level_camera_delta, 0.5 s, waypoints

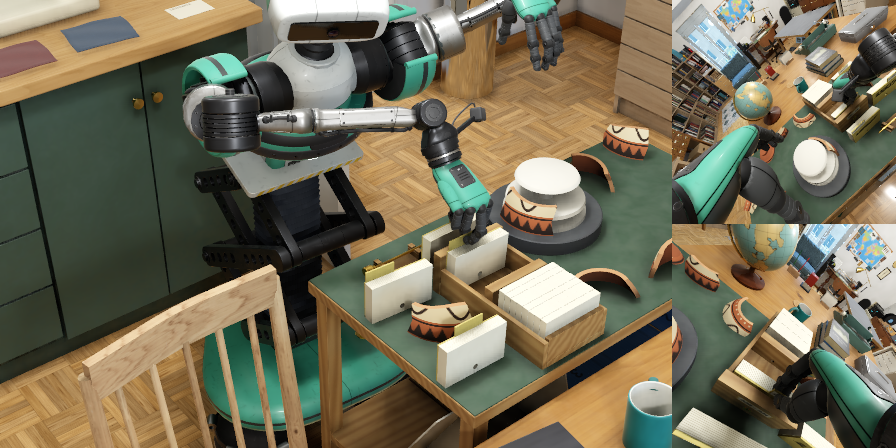R 208 1127 1578, -2 100 2, 61 2 -79, 0, tips 15 39 124, 24 51 126, 6 52 125, -10 42 56, -22 42 51. L 318 912 1848, 0 100 0, -46 0 89, 96, tips 15 12 123, 21 -106 124, 4 -106 125, -13 -107 122, -28 -104 102. Base. Camera 1235, -1 57 82, 100 2 0

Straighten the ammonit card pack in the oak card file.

R500497499503500502500t502516494i498491497m499493496r500500500l501499501 L500500500 B500500500
